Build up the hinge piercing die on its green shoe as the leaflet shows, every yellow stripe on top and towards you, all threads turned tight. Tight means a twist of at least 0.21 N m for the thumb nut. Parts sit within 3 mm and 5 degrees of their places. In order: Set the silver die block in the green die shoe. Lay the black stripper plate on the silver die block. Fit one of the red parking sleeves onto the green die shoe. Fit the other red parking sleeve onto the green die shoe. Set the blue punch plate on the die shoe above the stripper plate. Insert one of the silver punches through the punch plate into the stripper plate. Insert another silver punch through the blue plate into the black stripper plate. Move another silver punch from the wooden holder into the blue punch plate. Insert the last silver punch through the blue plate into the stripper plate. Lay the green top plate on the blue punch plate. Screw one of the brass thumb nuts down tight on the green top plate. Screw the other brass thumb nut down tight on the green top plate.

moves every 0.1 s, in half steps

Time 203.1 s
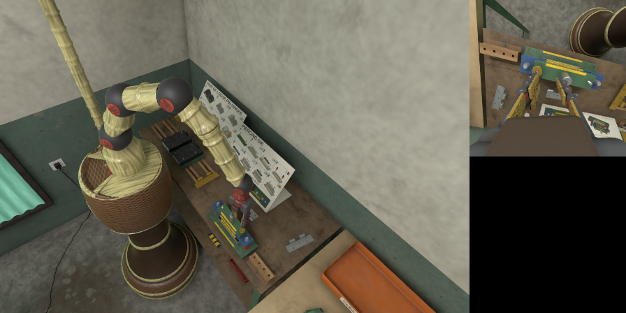C549 R512784413500600500418500557040e457628431

R442478626500472502500
R440484632500470502500
R438490634502470500500
R438494632502470500500
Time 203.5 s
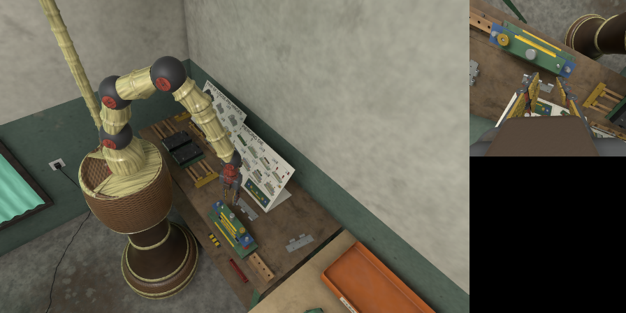C549 R502782436500600499409500541040e451621445

R438496632502470500500
R438498634502470502500
R438498634502470502500
R438500634502472502500
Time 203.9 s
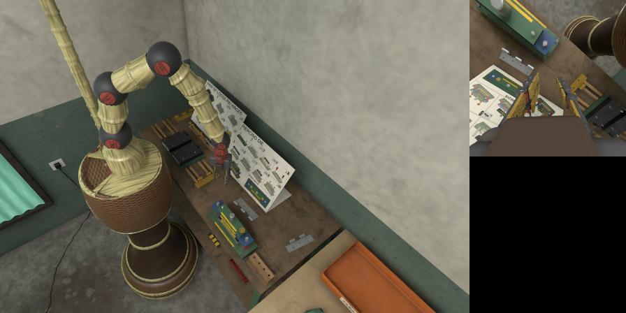C549 R490781465500600498402500519040e446617460

R438500634504470502500
R438500636504470502500
R440500634504470500500
R440502634502470500500
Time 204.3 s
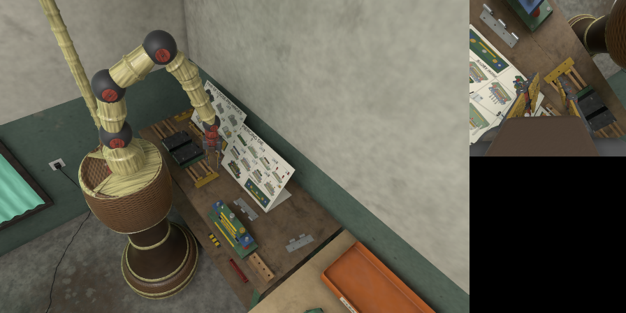C549 R478782492500600498400500499040e440616476

R440502634504470502500
R440502634504470502500
R440502634504472502500
R440504632502472502500
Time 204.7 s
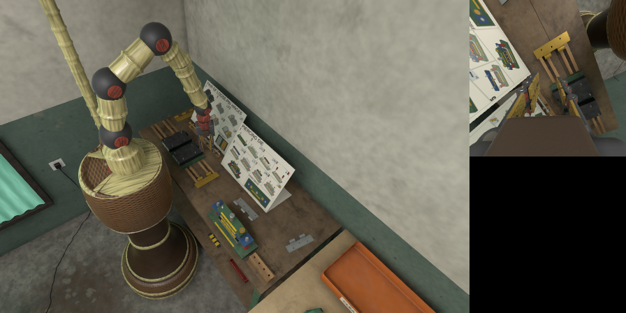C549 R467783519500600498402500479040e434617492

R440504632502470502500
R442502634504470502500
R444502634504472502500
R444502634504472502500
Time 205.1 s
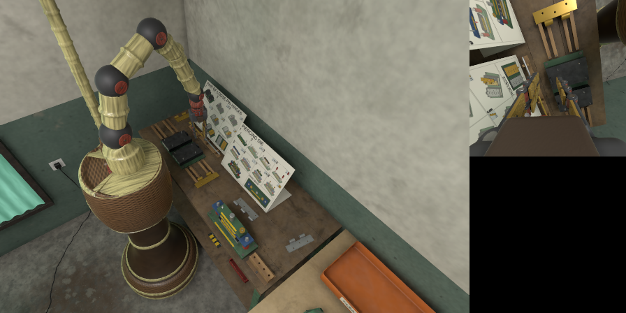C549 R456784545501600498408500460040e427620507

R444504632504472502500
R442504634504470502500
R444504634502472502500
R446504636502472502500
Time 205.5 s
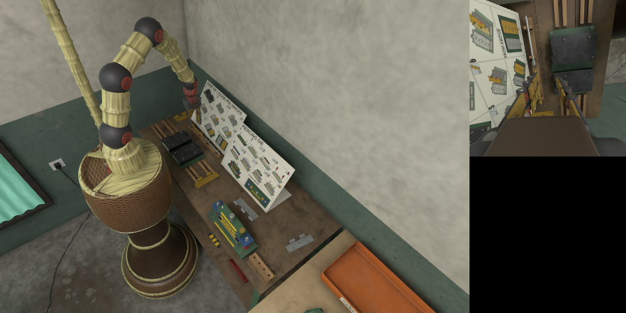C549 R445785572500600498418499442040e420626521

R448506636502474502500
R450506635504474502500
R452508635504476502500
R454510635504476502500
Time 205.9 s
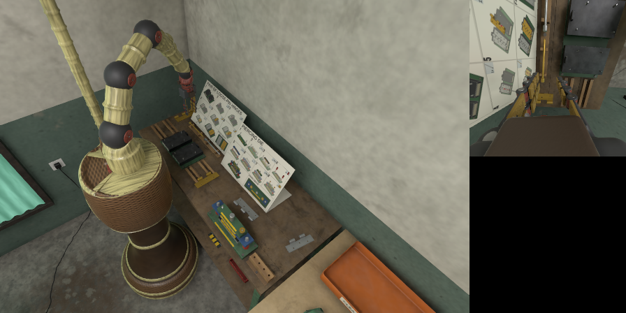C549 R436787599500600499430499429040e414635535

R460514637502480500500
R466518639502484500500
R478526639
R490534634
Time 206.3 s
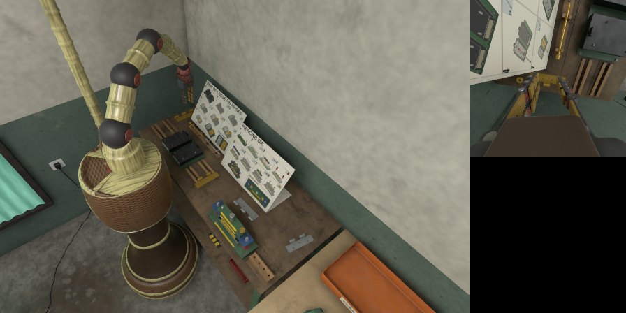C549 R430791624500600498436499423040e410650549

R510544624504508500500
R525552609504518500500
R537564589504526500500
R540576569504528500500
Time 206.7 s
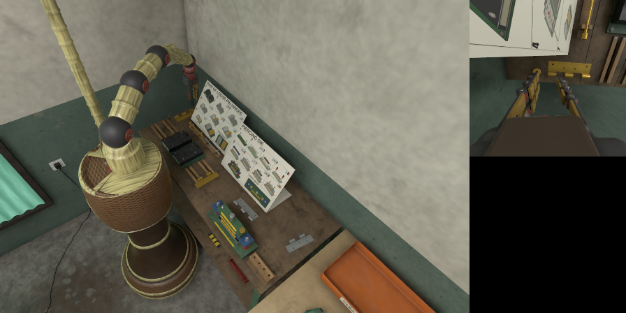C549 R435803649500600498427498431040e412676560

R531578543504524500500
R519572521504516500500
R508554506
R504536498
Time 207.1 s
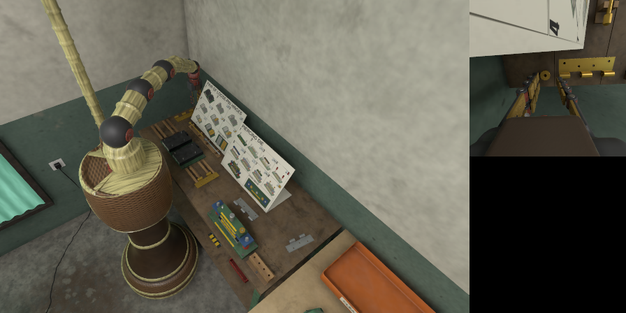C549 R439817653499600498421498438040e414696564

R502518496
R502512496
R500506496
hold
